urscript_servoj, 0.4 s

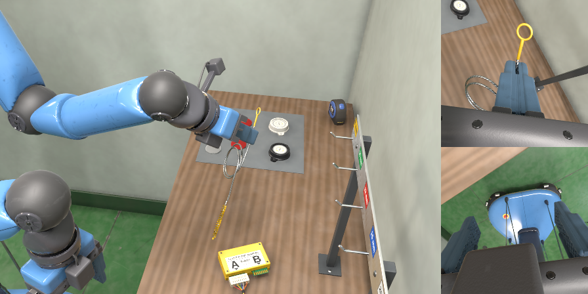R joints -28 21 90 0 -111 28, 500 8 181, 0 0 -100, 0 -100 0, 94. L joints 4 18 100 -39 -86 -114, 609 393 289, 38 66 -65, 92 -30 24, 2. Torso joints 787. Camera 870 -214 799, -36 68 -63, 88 48 2
servoj([-0.4893, 0.3706, 1.5659, -0.0003, -1.9367, 0.4891]) # right
rq_move(0) # right
servoj([0.0681, 0.3142, 1.7464, -0.6874, -1.5004, -1.9961]) # left
rq_move(250) # left
set_torso([0.787])

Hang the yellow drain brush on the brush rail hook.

servoj([0.0755, 0.3007, 1.6448, -0.8774, -1.0330, -2.1541]) # left
rq_move(255) # left
